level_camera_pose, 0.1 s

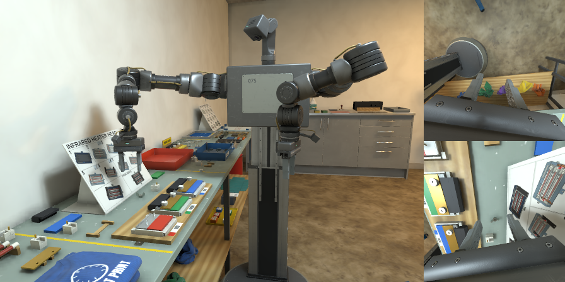R -328 315 1127, 0 100 0, -100 0 4, 55. L 267 315 1012, 0 100 0, -55 0 -84, 48. Base. Camera 461, 0 18 98, 100 2 0
R418579532500600500400500504055 L567579503500600500445500416048 B500500500

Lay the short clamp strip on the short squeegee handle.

R418579531 B516500500
